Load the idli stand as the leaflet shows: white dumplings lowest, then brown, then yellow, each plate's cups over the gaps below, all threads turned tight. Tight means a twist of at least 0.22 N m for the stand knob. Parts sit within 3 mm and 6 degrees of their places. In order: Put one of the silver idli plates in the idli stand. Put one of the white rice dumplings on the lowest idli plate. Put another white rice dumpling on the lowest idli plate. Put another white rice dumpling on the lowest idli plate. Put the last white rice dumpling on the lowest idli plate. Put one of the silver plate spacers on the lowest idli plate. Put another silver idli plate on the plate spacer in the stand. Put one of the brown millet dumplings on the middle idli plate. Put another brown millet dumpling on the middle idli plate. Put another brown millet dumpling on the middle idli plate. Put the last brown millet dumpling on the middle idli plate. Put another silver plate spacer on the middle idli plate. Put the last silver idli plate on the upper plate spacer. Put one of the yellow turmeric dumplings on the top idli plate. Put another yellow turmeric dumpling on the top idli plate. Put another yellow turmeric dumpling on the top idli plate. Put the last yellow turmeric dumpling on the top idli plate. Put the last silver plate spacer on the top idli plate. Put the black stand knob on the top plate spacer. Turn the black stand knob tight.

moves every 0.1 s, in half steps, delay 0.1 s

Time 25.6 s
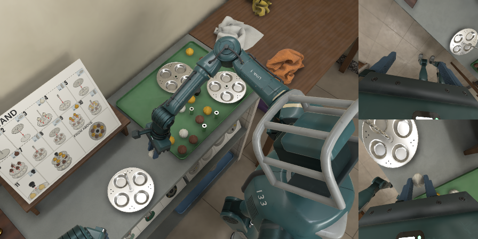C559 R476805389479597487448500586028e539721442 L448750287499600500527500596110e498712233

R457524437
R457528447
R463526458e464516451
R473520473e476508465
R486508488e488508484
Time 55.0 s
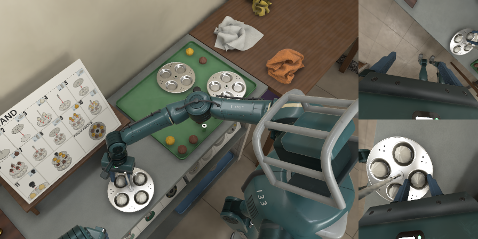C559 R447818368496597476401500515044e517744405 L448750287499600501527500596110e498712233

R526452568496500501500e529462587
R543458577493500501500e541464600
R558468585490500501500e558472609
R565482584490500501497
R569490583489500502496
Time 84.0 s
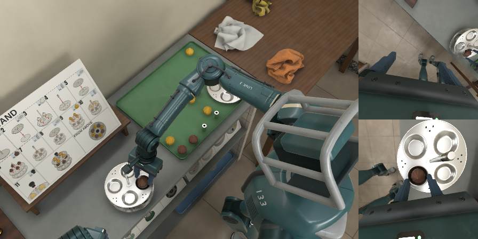C559 R471802365488597479413500548044e527724429 L448750286499600501527500596110e498712233

R561486577506508497500e558476561
R567500577507510496500e557482554
R571512576507512493500e560490551
R573518575507512493500e563496549
R571524573507512493500e566500546
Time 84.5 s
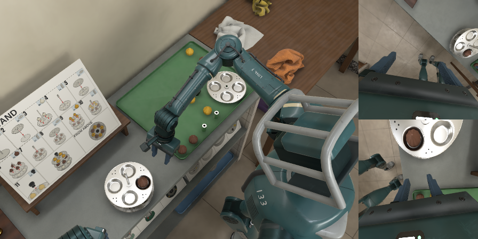C559 R487798385489598484417499555044e542719445 L448750287499600501527500596110e498711233

R570524572507512493500e563502540
R566528567507512493500
R558532558507510493500
R538542539506508495500
R517542519
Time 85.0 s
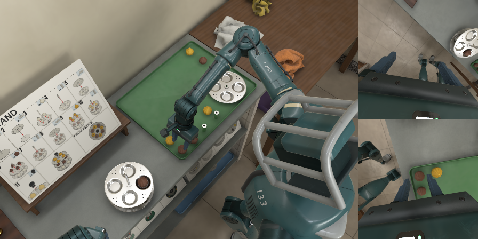C559 R504805402493599491423500563044e558721455 L448750287499600501527500596110e498712233

R505528506501502499500
hold
hold
R500500500
R499504499
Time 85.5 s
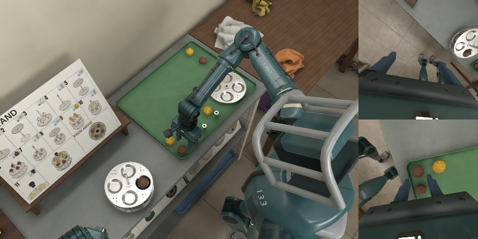C559 R506811405494600493424500565044e559723456 L448750287499600501527500596110e498712233

R493522493
R488542489
R488548489
R492542494e475516487
R497524497
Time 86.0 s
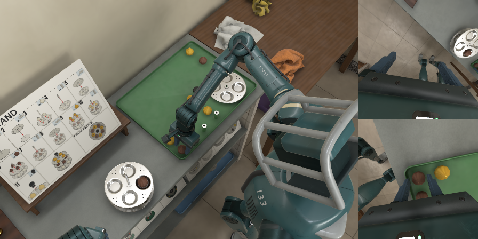C559 R504819403494600493424500565044e554727454 L448750287499600500527500596110e498712233

hold
R500508500500500500497
R500508500500500500496
hold
R497508503501502501497
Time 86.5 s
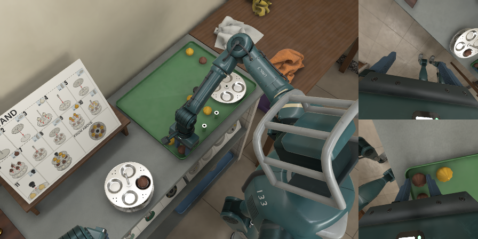C559 R505820403495600493424501565040e553727453 L448750286499600501527500596110e498712233

hold
R497508503501500501497
hold
R496508504501500504497
hold
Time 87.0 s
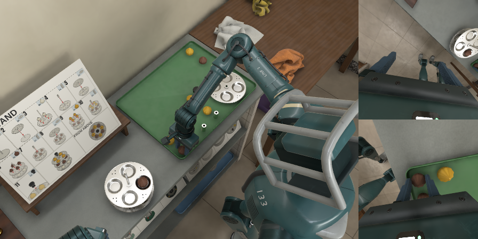C559 R505820402496600492424502565035e552727453 L448750286499600501527500596110e498712233

hold
R501504501
hold
R501502501500500500497
R501502501500500500496
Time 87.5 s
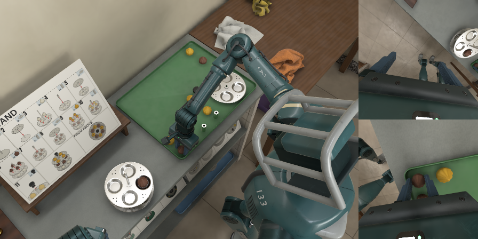C559 R504821403494600493424500565033e553727453 L448750286499600501527500596110e498712233

R501502501500500500509
R500486500500500500497
R496460498500502500509
R478436493
R455424489500504500497
